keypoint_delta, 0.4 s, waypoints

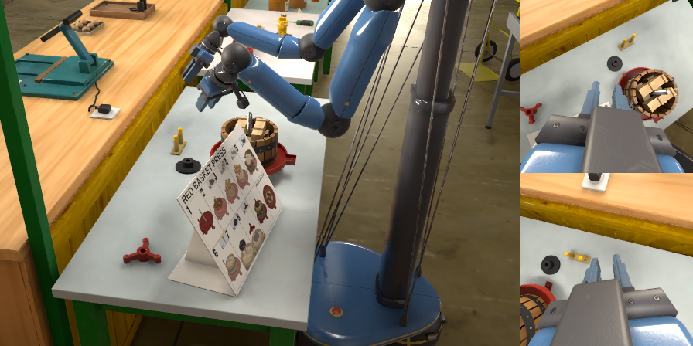R -238 786 1909, -58 80 -17, -28 0 96, 26. L -135 685 1469, -40 80 45, 75 0 66, 26. Base. Camera 1761, 2 53 85, 100 -3 0

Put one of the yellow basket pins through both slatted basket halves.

R500500500 L500500500499500500499500500 B542531500
